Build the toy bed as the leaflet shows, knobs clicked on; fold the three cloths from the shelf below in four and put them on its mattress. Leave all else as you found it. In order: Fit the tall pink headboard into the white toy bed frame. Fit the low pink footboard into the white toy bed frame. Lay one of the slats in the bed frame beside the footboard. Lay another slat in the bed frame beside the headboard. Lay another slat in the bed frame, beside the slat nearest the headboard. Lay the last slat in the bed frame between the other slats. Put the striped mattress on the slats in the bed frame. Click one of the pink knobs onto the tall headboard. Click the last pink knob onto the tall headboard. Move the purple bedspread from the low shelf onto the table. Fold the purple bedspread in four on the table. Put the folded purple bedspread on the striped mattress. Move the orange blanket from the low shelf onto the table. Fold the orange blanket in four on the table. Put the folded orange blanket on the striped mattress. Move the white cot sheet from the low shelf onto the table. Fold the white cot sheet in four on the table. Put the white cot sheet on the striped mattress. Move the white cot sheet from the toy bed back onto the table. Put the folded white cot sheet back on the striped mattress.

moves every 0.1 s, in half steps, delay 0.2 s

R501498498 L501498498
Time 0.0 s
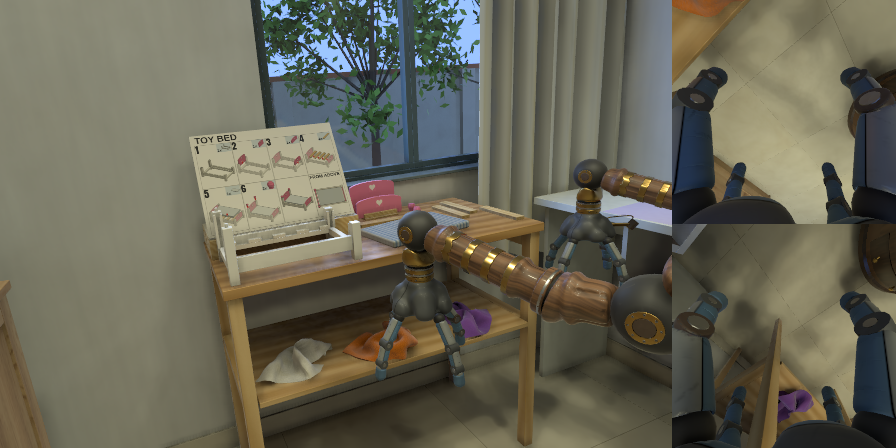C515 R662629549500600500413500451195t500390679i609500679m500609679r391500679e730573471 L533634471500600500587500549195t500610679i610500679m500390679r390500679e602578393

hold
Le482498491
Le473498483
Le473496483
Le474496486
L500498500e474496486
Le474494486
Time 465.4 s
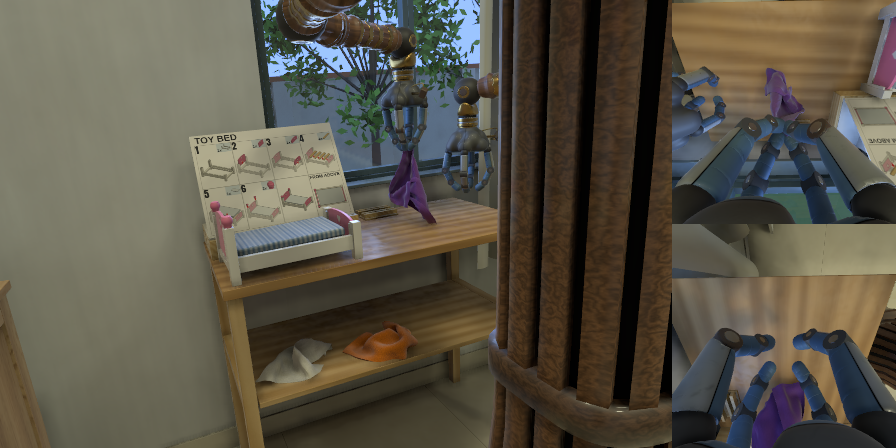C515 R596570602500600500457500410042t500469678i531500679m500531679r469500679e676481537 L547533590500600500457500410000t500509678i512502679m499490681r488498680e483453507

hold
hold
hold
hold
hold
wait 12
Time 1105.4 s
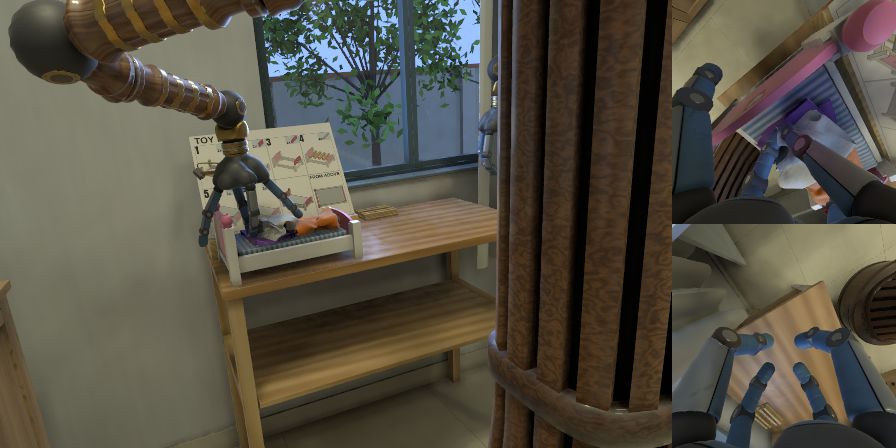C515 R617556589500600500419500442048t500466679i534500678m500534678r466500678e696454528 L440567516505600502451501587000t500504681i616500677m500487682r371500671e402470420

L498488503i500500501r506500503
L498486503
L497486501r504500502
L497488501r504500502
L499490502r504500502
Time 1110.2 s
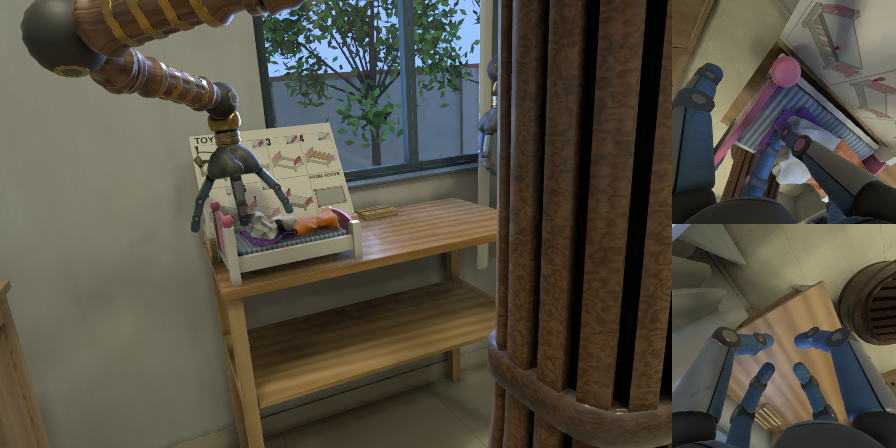C515 R617556589500600500419500442048t500466679i534500678m500534678r466500678e696454528 L434562525504600502473500596000t500503681i616500677m499488681r385500677e403467426

L497502505502506501500
L497502505502506501500
L497502505500508500500
L497502505500506500500
L497502505502506501500
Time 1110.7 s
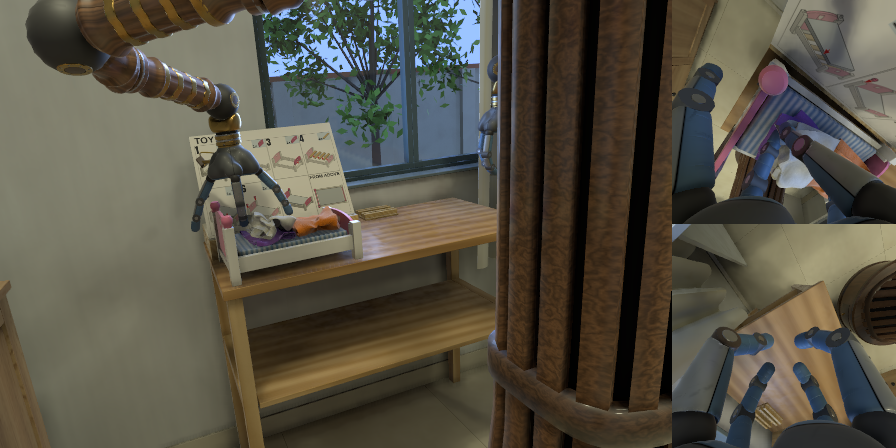C515 R617556589500600500419500442048t500466679i534500678m500534678r466500678e696454528 L433563527504600502479499598000t500503681i616500677m499488681r385500677e403467428

L498502503501506503500
L498500503499506502500
L498500503500504500500
hold
L500500500500502500500
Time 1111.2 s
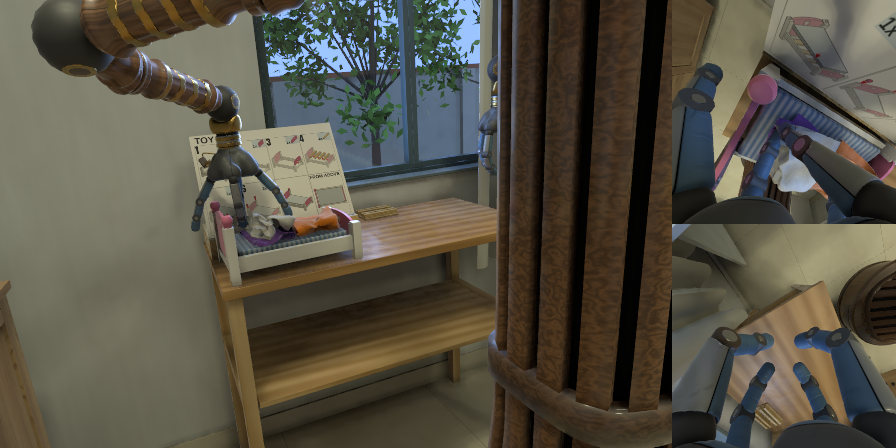C515 R617556589500600500419500442048t500466679i534500678m500534678r466500678e696454528 L433564529503600501485499599000t500503681i616500677m500488681r385500677e404467430

hold
hold
hold
Lt500487493i503500498m500521487r497500499
Lt500501498i514500492m500508493r485500492
Lt500515499i520500489m500491497r479500488
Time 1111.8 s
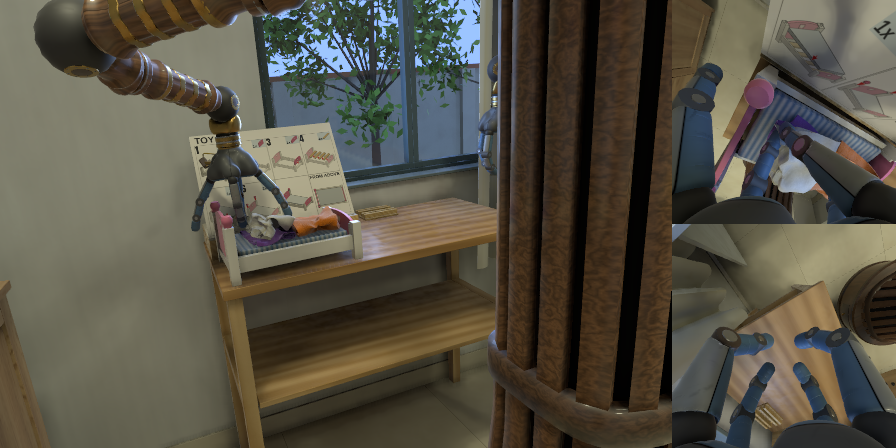C515 R617556589500600500419500442048t500466679i534500678m500534678r466500678e696454528 L432564529503600501486499599000t500503681i616500677m500488681r385500677e404467431

Lt500521498i521500486m501486498r480500487
Lt500520499i515500489m501485500r484500488
Lt500510499i509500492m500491501r489500491
Lt500502500i509500492m500497501
Li505500496
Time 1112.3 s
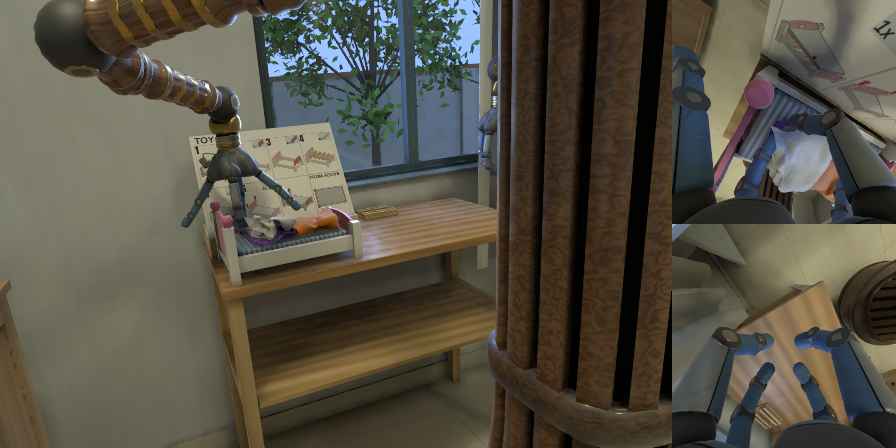C515 R617556589500600500419500442048t500466679i534500678m500534678r466500678e696454528 L432564529503600501486499599031t500525679i639500664m500475678r358500661e404467431

Li505500496
hold
L500498500i501500499
Li501500499
L501498498i502500498
hold
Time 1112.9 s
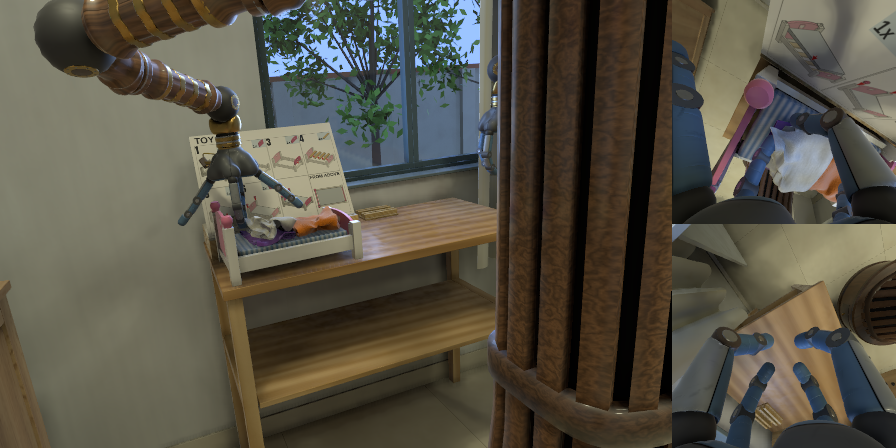C515 R617556589500600500419500442048t500466679i534500678m500534678r466500678e696454528 L432564530503600501486499599032t500526679i645500659m500474679r354500658e404467431

L501496498
hold
hold
L501498498
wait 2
L501494498t500502500m500498500
L499490497t500508500m500493500
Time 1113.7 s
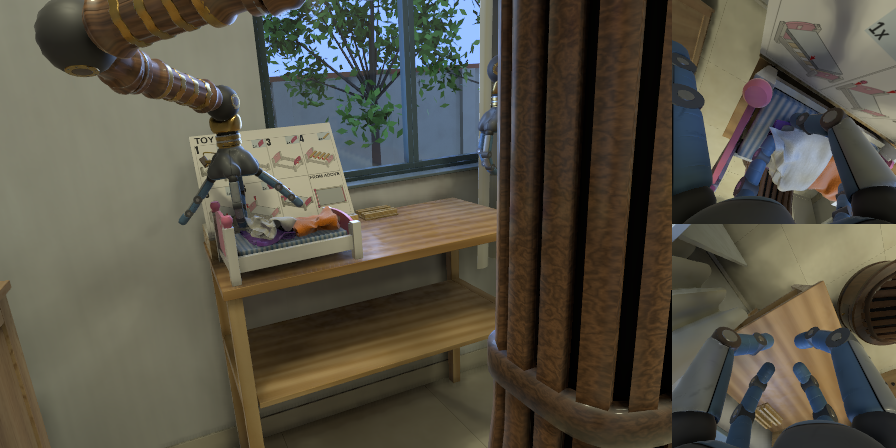C515 R617556589500600500419500442048t500466679i534500678m500534678r466500678e696454528 L433564530503600501486499599032t500526679i644500659m500474679r354500658e404467431

L499484497t500513500m500487500
L499480497t500516500m500484500
L499476497
L499472497
L499472497500498500500e500482504
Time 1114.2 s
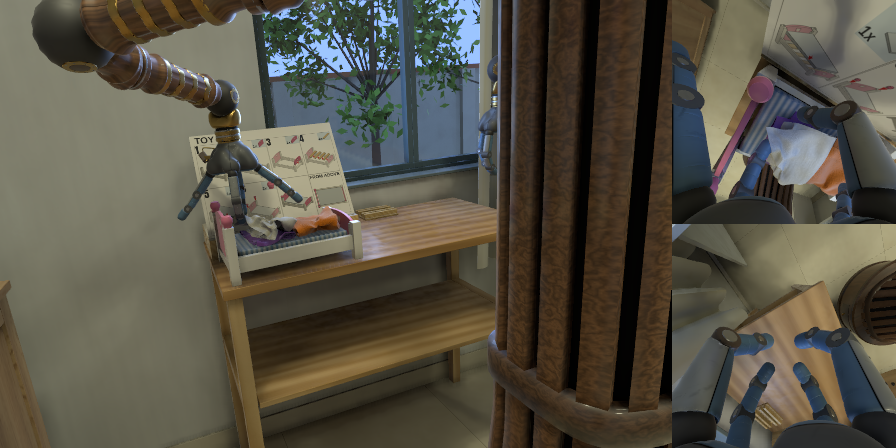C515 R617556589500600500419500442048t500466679i534500678m500534678r466500678e696454528 L432561530503600501486499599057t500539679i644500659m500462679r354500658e404466430

L500474496500496500500
L503476495500494500500
L504480493499490502500
L506480494499490502500
L506480494500490500500
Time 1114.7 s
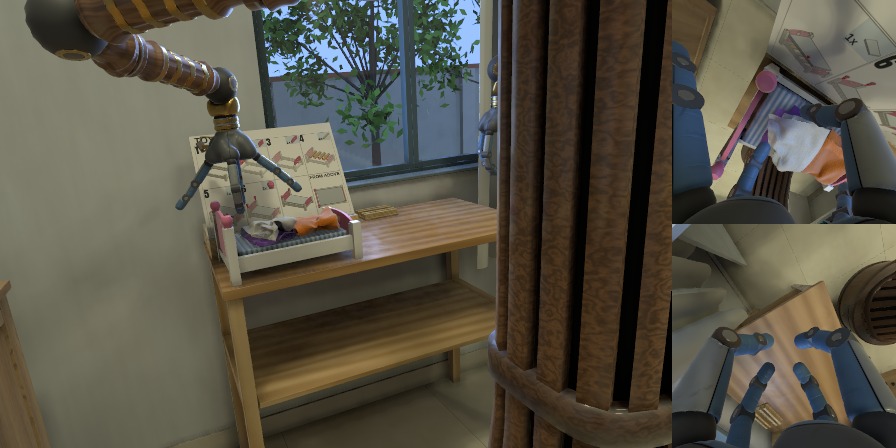C515 R617556589500600500419500442048t500466679i534500678m500534678r466500678e696454528 L433553529503600501483499598069t500545679i644500659m500456679r354500658e403461429

L506480494500490500500
L507480493499490502500
L507480493499490502500
L507482493500490500500
L506482494500490500500
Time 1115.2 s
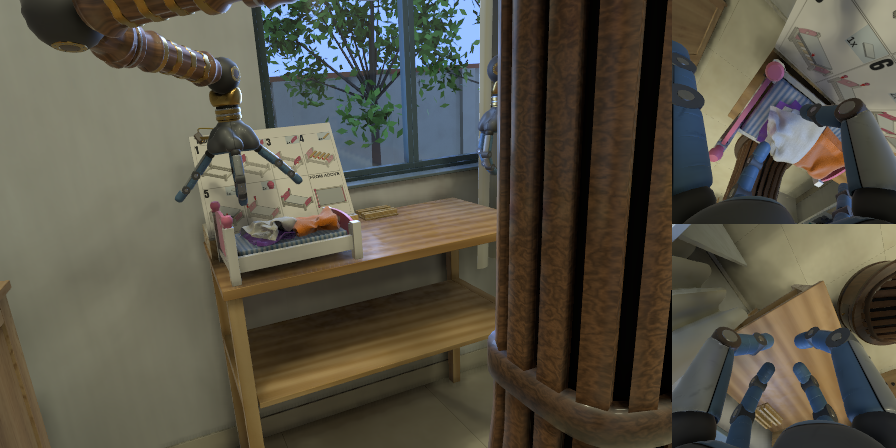C515 R617556589500600500419500442048t500466679i534500678m500534678r466500678e696454528 L434548528501600501473499596069t500545679i644500659m500456679r354500658e403458429

L506480494499490502500e502484508
L506480494499490502500
L506482494500490500500
L506484494500492500500
L504486493499494502500
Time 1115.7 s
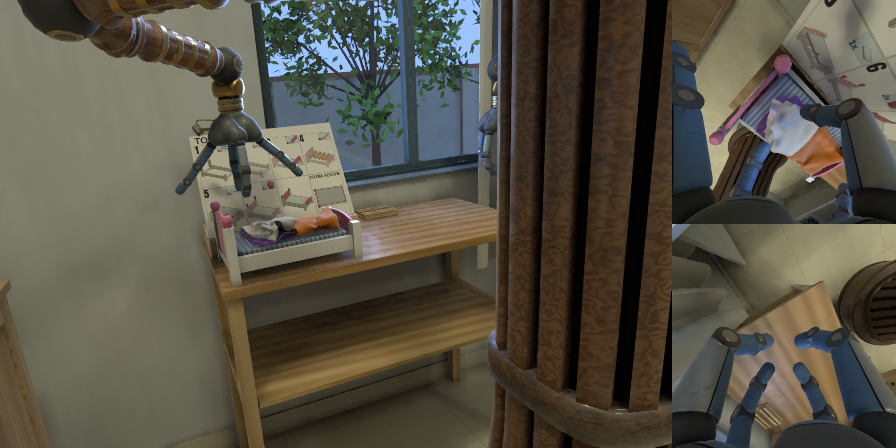C515 R617556589500600500419500442048t500466679i534500678m500534678r466500678e696454528 L436543527500600501463499593069t500545679i644500659m500456679r354500658e402455428

L503490495497494501500
L502492497
L501494498500498500500
hold
hold
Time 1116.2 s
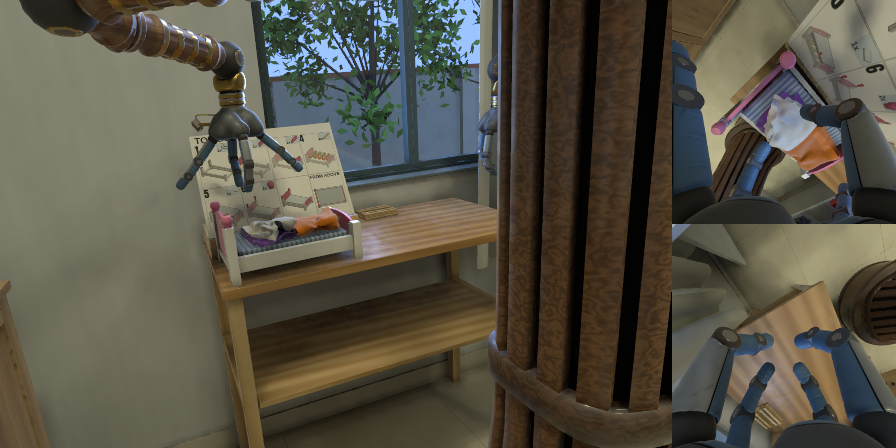C515 R617556590500600500419500442048t500466679i534500678m500534678r466500678e696454528 L437541526500600500458500591069t500545679i644500659m500456679r354500658e402453429

L500502496500502500500t500496500i502500498m500504500
L502504494501504498500t500491500m500509500
L502504494501504498500t500487500m500513500
L502506494500506500500t500496499m500503499
L503510492500508500500t500495498i501500499m500508497r502500502
L504512490501508498500t500497500i503500498m500503500r499500500
